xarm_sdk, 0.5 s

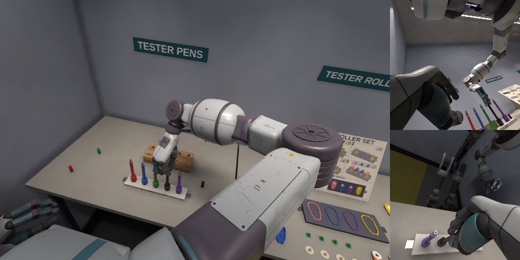R 576 -121 984, 9 -6 -99, -89 43 -11, 1, tips 22 46 153, 34 66 154, 9 70 155. L 293 177 967, 78 -57 -26, -21 15 -97, 30, tips 22 -33 154, 30 -83 155, 6 -84 154. Base. Camera 74 -304 1598, 79 13 -60, 23 -97 8
right.set_servo_cartesian([575.8, -121.3, 983.6, -173.6, -0.8, -115.9])
right.set_gripper_position(9)
right.move_thumb(22.0, 46.0, 152.7)
right.move_index(34.1, 65.6, 154.4)
right.move_middle(9.2, 69.8, 154.8)
left.set_servo_cartesian([292.7, 177.2, 966.6, -105.2, -0.2, -126.3])
left.set_gripper_position(212)
left.move_thumb(21.6, -33.2, 153.7)
left.move_index(29.6, -82.9, 154.5)
left.move_middle(6.0, -83.5, 154.4)
base.move(0.0, 0.0, 0.0)

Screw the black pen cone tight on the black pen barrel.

right.set_servo_cartesian([573.6, -124.1, 982.6, -173.7, -0.3, -173.9])
right.set_gripper_position(0)
right.move_thumb(23.5, 59.5, 148.5)
right.move_index(32.3, 59.8, 152.0)
right.move_middle(8.6, 61.2, 150.9)
left.set_servo_cartesian([292.6, 177.0, 966.1, -105.2, -0.3, -126.2])
left.set_gripper_position(213)
left.move_thumb(21.8, -33.2, 153.7)
left.move_index(29.6, -83.2, 154.2)
left.move_middle(5.6, -83.5, 154.4)
base.move(0.0, -0.2, 0.0)
